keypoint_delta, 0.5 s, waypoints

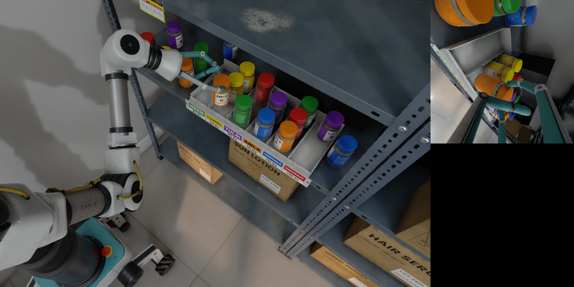R 4 652 626, 78 59 21, 62 -78 -10, 65, tips 0 54 154, 15 9 200, -40 22 199. Base. Camera 1573, 0 85 52, 100 0 0

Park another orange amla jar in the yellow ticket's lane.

R511540532522486456495509436t500500500i487501497m514496498 B500500500
